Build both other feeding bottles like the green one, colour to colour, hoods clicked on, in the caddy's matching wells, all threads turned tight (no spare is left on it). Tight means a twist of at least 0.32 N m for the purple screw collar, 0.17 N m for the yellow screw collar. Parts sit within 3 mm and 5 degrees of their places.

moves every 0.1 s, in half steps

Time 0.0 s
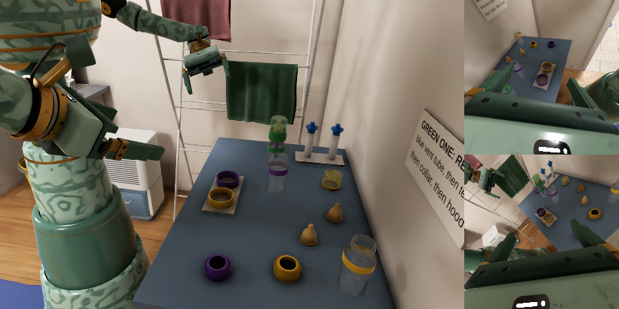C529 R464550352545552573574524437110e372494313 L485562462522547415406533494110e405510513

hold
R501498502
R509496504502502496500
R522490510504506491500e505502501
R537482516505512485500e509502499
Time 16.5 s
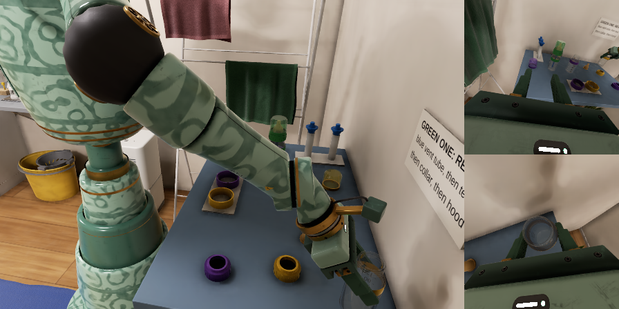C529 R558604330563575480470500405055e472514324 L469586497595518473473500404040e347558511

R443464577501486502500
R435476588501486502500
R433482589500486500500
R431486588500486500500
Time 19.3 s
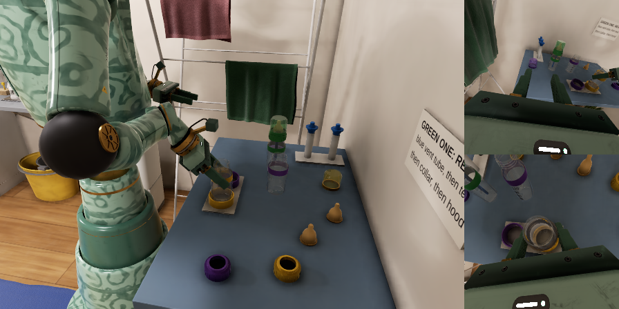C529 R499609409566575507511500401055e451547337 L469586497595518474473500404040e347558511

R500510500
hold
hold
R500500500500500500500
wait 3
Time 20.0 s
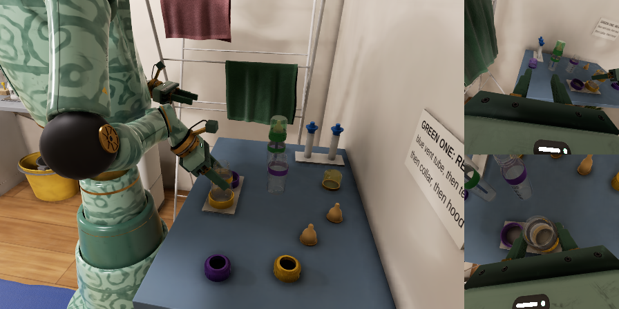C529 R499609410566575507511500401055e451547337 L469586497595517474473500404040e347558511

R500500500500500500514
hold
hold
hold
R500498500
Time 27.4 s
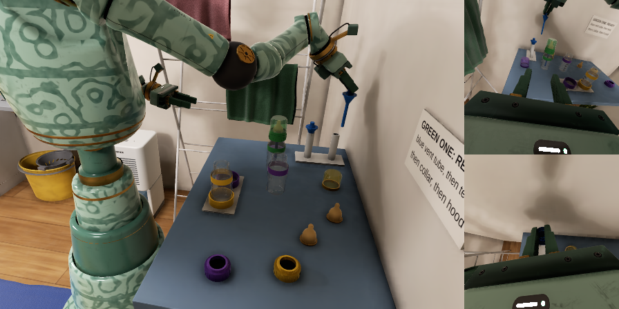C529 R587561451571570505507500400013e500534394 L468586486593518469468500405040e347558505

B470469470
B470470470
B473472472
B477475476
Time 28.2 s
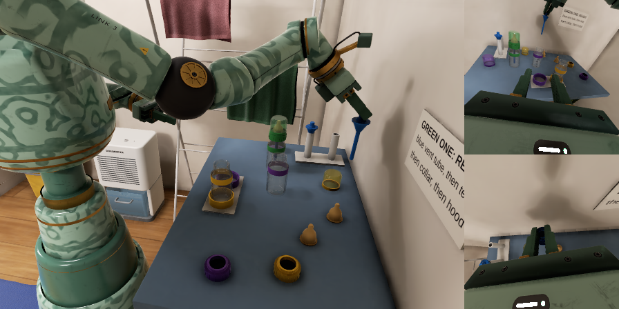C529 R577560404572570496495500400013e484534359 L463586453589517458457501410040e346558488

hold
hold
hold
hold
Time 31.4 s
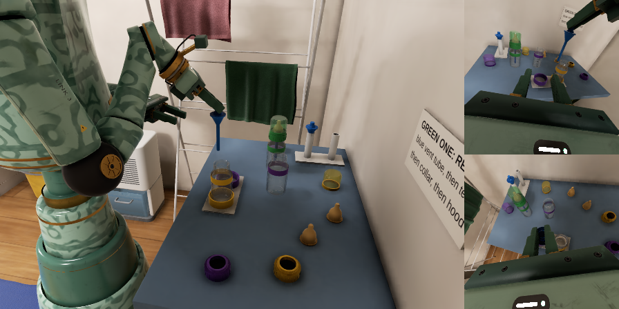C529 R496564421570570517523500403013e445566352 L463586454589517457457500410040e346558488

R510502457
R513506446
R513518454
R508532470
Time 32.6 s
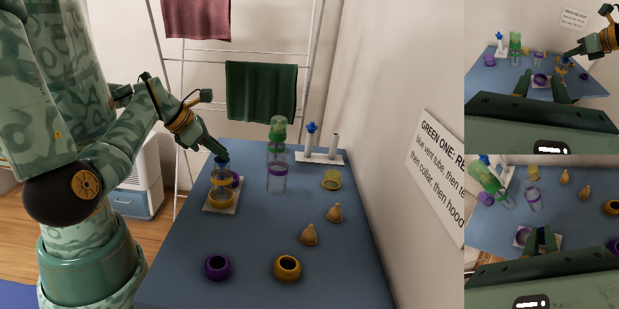C529 R498590410570569517524500403013e445561330 L463586454589518457457500410040e346558488

hold
R500504500
hold
hold
R500500500501500502517
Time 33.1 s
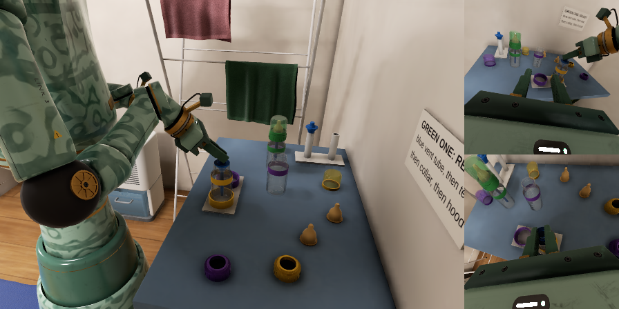C529 R498592409570569517524500403013e445561330 L463586454589517457457500410040e346558488

hold
hold
hold
R500492500
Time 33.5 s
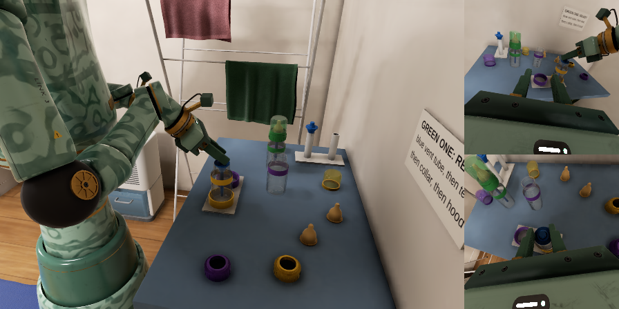C529 R498592409570570517524500403030e445561329 L463586454589517457457500410040e346558488

R500480500
R514478492500502500500
R537484476499504503500
R561498458499504505500
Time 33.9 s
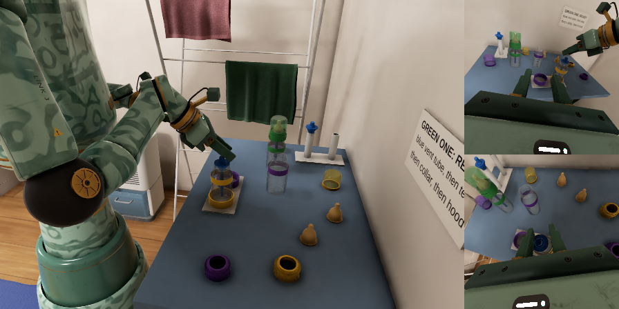C529 R504588406569571516522500402030e447560329 L463586454589517457457500410040e346558488

R575516450499504505500
R582528446499504503500
R582534446499504503500
R579536445500504504524
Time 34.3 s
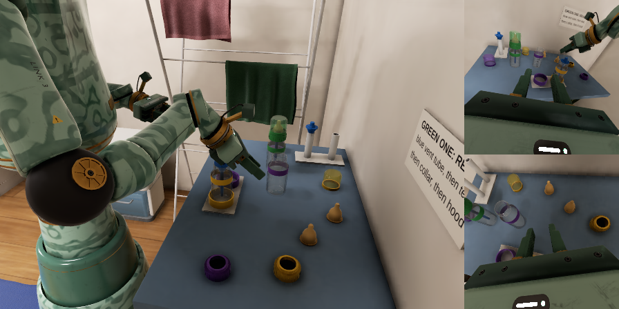C529 R521595395567573513519500402030e454553322 L463586454589517458457500410040e346558488

R579538445500504504500
R580540447499504503500
R579542448499504503500
R573542451499504503500
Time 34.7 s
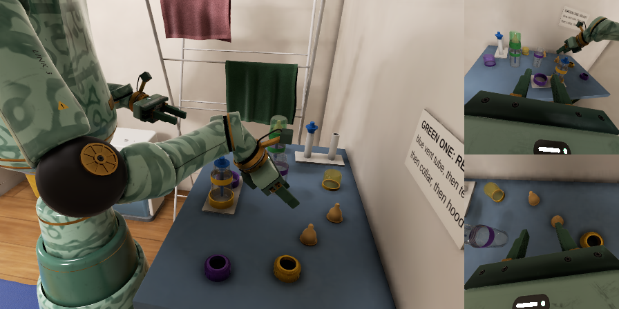C529 R538604383566575511516500401054e459548320 L463586454589518458457500410040e346558488

R568542454
R554534465
R535524477501500502500
R516514488
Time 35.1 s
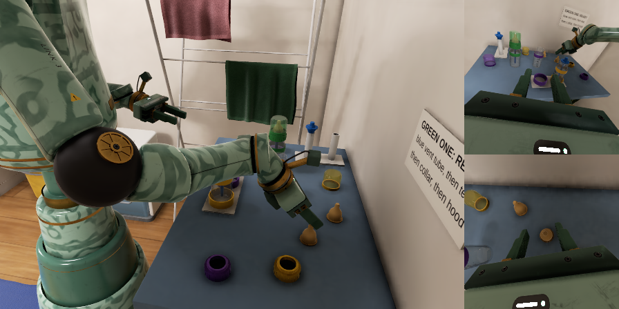C529 R549610376565576511515501401054e463546322 L463586454589518458457500410040e346558488

hold
hold
R500500500
hold
hold
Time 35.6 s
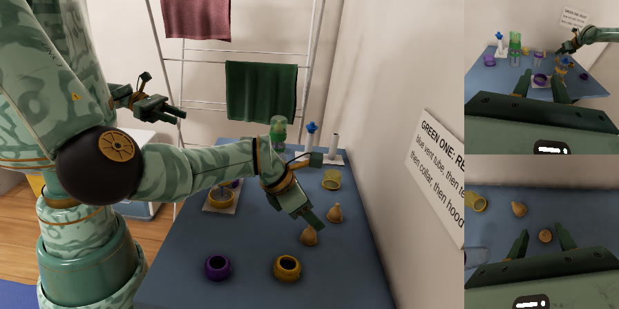C529 R549611376565576511515501401054e464546322 L463586454589517457457500410040e346558488

hold
hold
R498498501
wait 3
R502512499
R501526497
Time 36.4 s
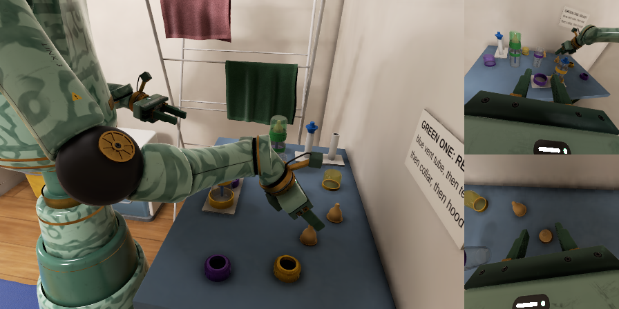C529 R549611376565576510515500401054e464546323 L463586454589517457457500410040e346558488

R501542497
R500554500500502500500
R500550500
R498534501
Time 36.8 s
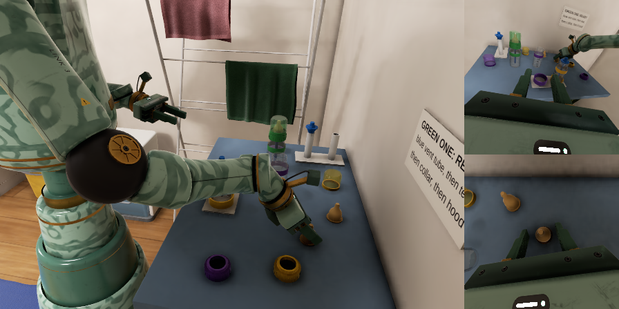C529 R549622376565576510515500401054e463549328 L463586454589518458457500410040e346558488

R499516498
hold
R500498500
hold
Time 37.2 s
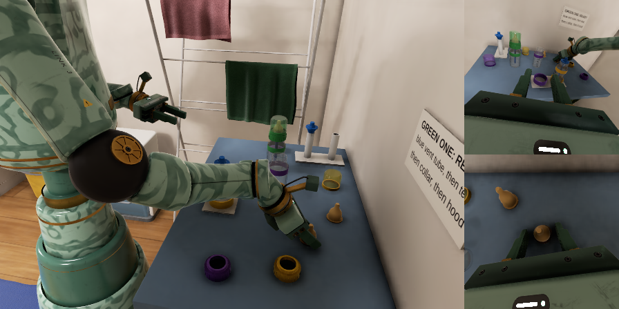C529 R549624376565576510515500401054e463550329 L463586454589518457457500410040e346558488

R500498500499500498473
hold
hold
hold
R500498500
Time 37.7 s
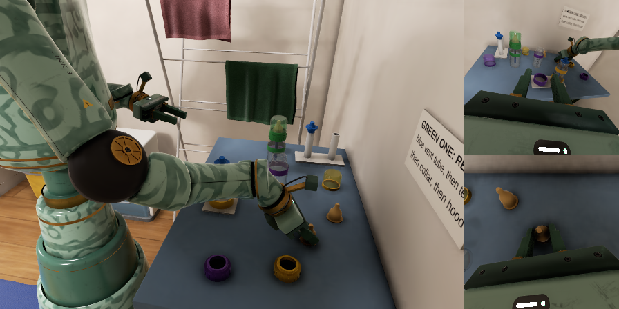C529 R549623376565575510515500401030e463550329 L463586454589518457457500410040e346558488

R500488500
R498472501
R493446504500498500500
R483424510501496502500
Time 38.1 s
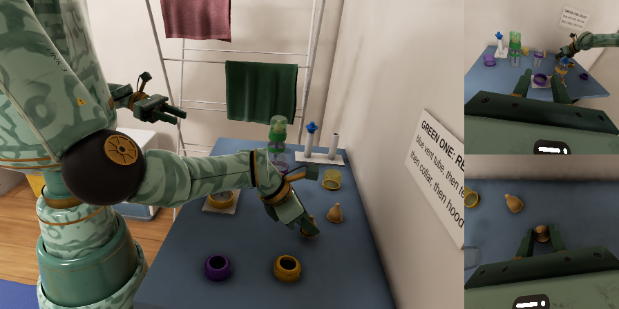C529 R548615376565575510516500401030e463548325 L464586454589517457457500410040e346558488

R466414517500492500500
R449418527500490500500
R434426533500490500500
R425432538500490500500
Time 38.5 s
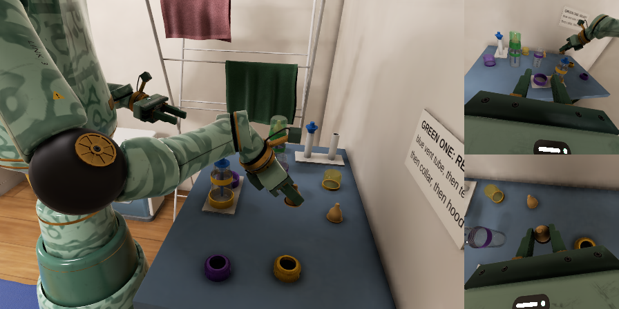C529 R536598382564575515522500402030e461544316 L463586454589517457457500410040e346558488

R420440541498490501500e481502483
R416448543499490503500
R413456545501490502500
R410460547500490500500
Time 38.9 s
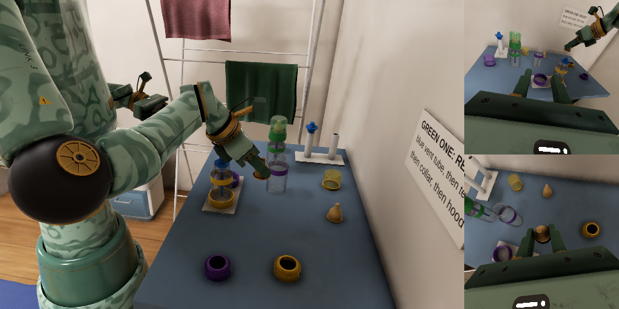C529 R519588391563575519529500404030e457545314 L463586454589517457457500410040e346557488

R408466548500490500500
R408474548500490500500
R411486546500488500500
R418496542500486500500
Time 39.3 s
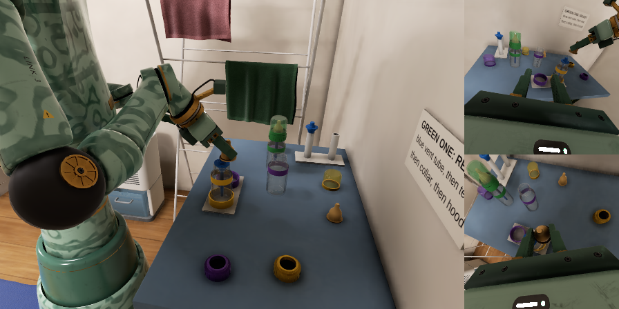C529 R500583401561575524537500407030e454550317 L463586454589517457457500410040e346557488

R442506528500490500500
R470514515500494500500
R488512507
hold
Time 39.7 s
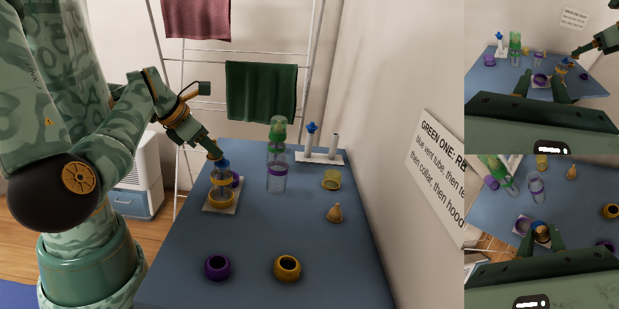C529 R494585405560575527540500409030e451553319 L463586454589518457457500410040e346557488

hold
hold
hold
R502500499
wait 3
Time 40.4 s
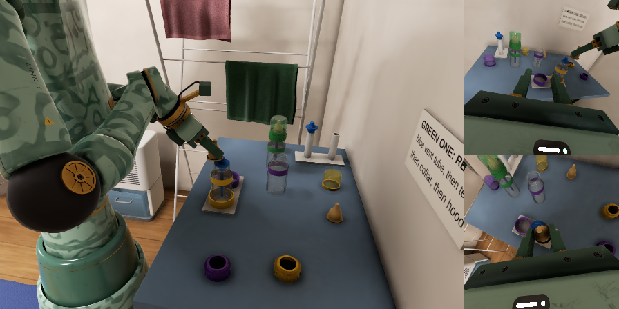C529 R494585404560575527540500409030e451553318 L463586454589518457457500410040e346557488

R509500511
R517502522
R519514526
R517526522
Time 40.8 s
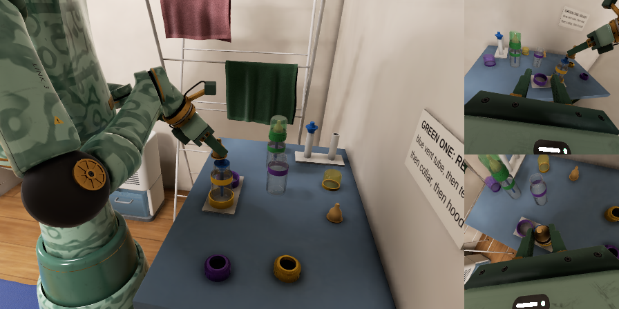C529 R497587408560575526540500409030e453554322 L463586454589518458457500410040e346557488

R510528513
R502524503
hold
R499504498
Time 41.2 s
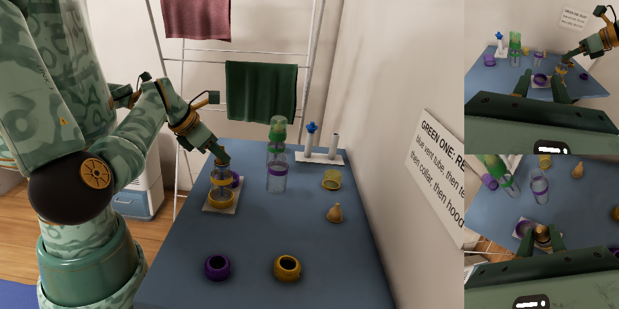C529 R498592410560575527540500409030e453555324 L463586454589518457457500410040e346557488

R500500500
hold
R500500500500500500516
hold
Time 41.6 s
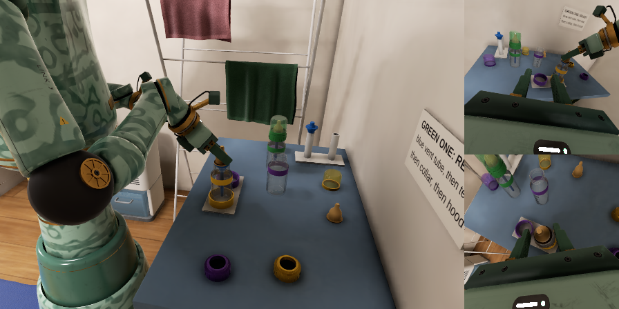C529 R498592410560575527540500409046e453555324 L463586454589517457457500410040e346557488

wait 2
R498498501
R498486501
R500472500
R503448494498500504500
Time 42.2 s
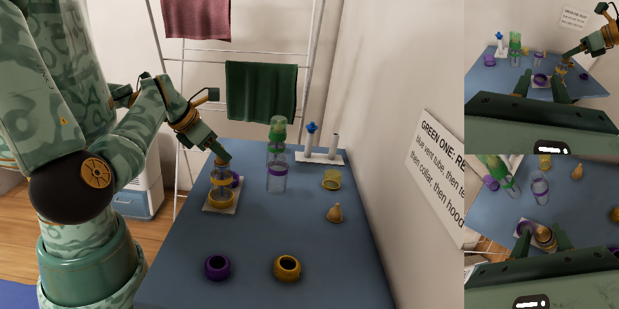C529 R498589410560575527541500409046e453554324 L463586454589517457457500410040e346557488

R509434483496498509500
R523448464491494517500
R537474440486492524500e532458468
R548496422484492528500
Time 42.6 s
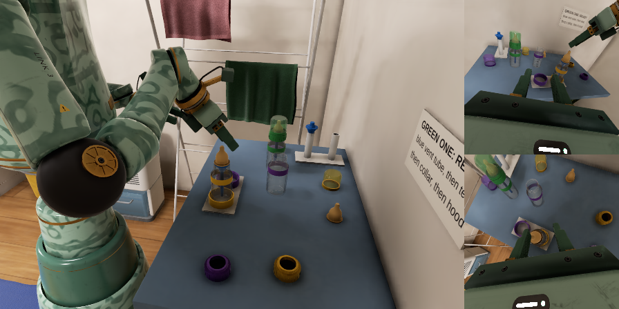C529 R503579402550583523544499410046e459548320 L463586454589517457457500410040e346558488

R551512416485492527528
R554522414486494524500
R552530415487494521500
R551536416489494520500
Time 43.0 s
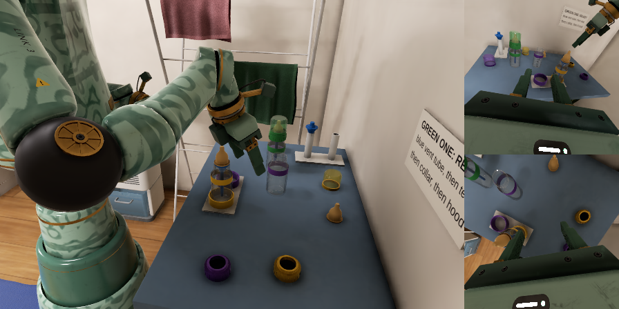C529 R514583384533593516548498413074e462538311 L463586454589517457457500410040e346558488

R550540418489494520500
R548548419489494520500
R546552423489494520500
R542560428487494521500
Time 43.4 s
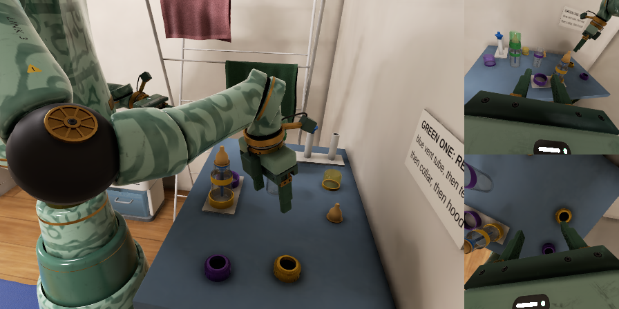C529 R524594366517598510553499415074e464535309 L463586454589518458457500410040e346558488

R538566434487494521500
R532572447488494519500
R524572461490494515500
R510556478492496509500
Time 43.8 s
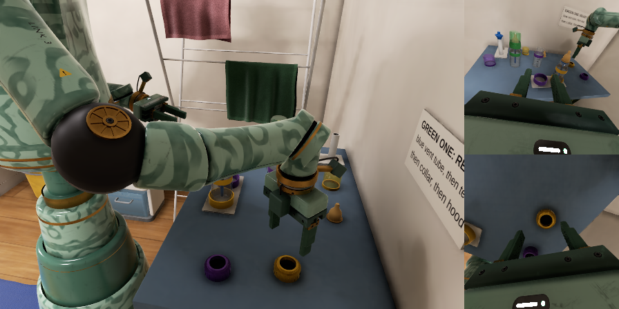C529 R531609355502600502556501417074e469538318 L463586454589518458457500410040e346558488

R504536491
R499518498497500499500
R498506501
hold
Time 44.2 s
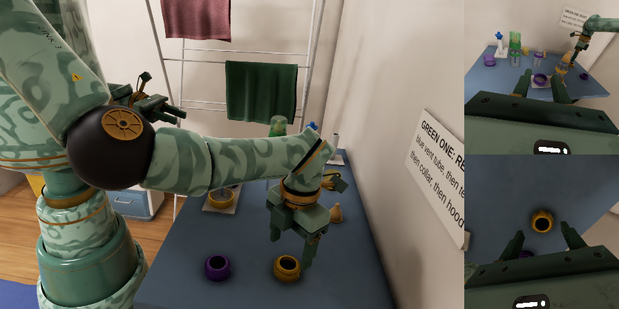C529 R531614353500600500557500418074e469539321 L463586454589518457457500410040e346558488

hold
R499510498
R498522497
R499540498
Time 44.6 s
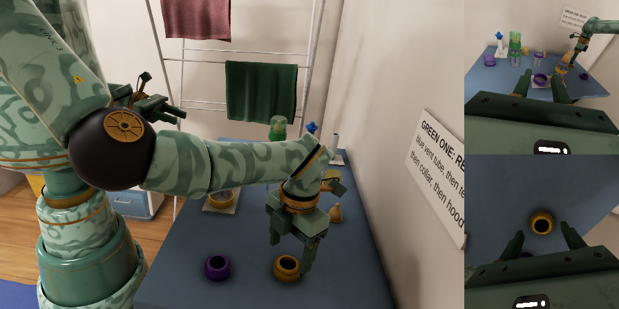C529 R531617353500600500557500418074e469540321 L463586454589518457457500410040e346558488

R500552500
R498548501
R500532500
R500514500500500500500
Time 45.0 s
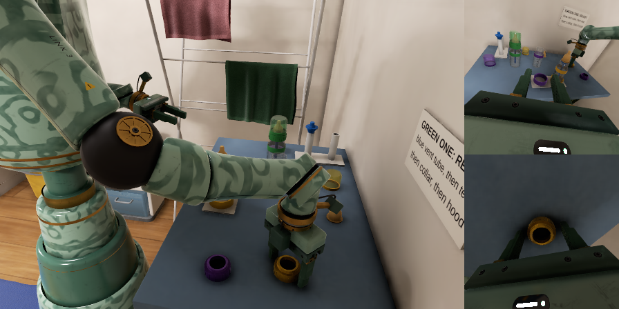C529 R531626353500600500557500418074e469543326 L463586454589518458457500410040e346558488

hold
hold
R497500499
R496500498500500500473
hold
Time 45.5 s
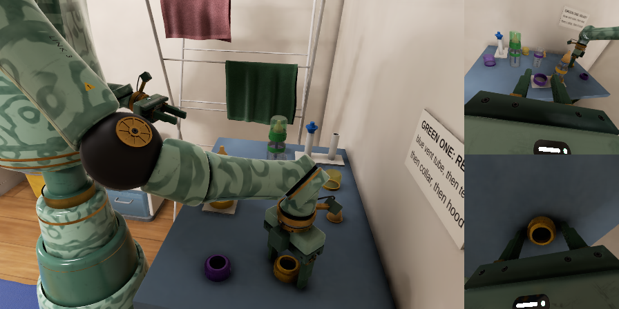C529 R531626353500600500557500418059e469543326 L463586454589518457457500410040e346558488

hold
hold
R500498500
R500486500
R498470501 L501500497500500500536
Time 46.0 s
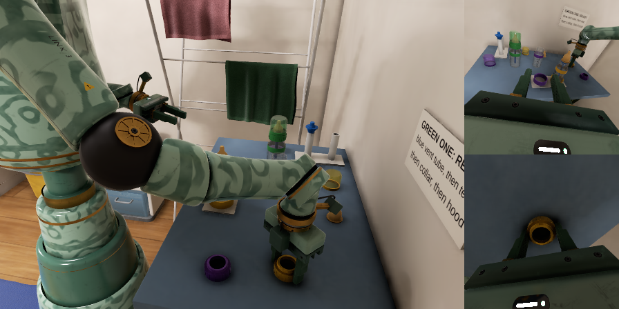C529 R531625353500600500557500418052e469543326 L463586454589518457457500410040e346558488

R496446505500494500500 L506502490500506500500
R493426511500486500500 L513508479501510502500
R484414525500476500500 L528520456501516502500
R476412539501466502500 L542530437502522503500
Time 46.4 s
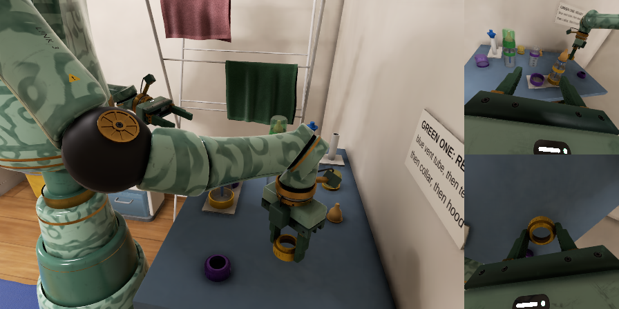C529 R529611356501600500565499424052e469539319 L467588449586518452451500413076e351560490

R467416551499460503500 L553536424502524503500
R463422560499460503500 L556540417502522503500e585538472
R458430568501460502500 L556544417502520503500e587532462
R454434573501460502500e514494513 L554546418504520502500e588526461
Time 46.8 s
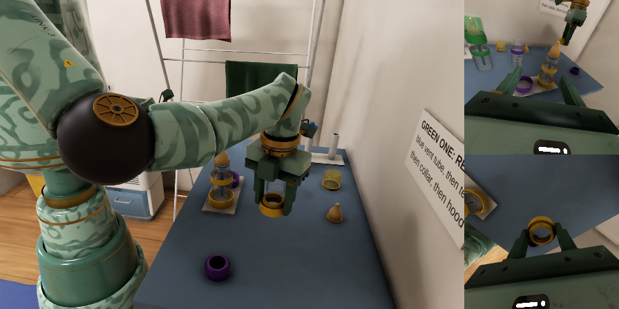C529 R522594368501600500584500445052e470534316 L478596432576520439437500422076e369568485

R453442575500460500500 L551548425504518502500
R451448579500460500500 L546546432502516503500
R450454582499458503500 L532536452501510502500
R448458585499456503500 L520524470
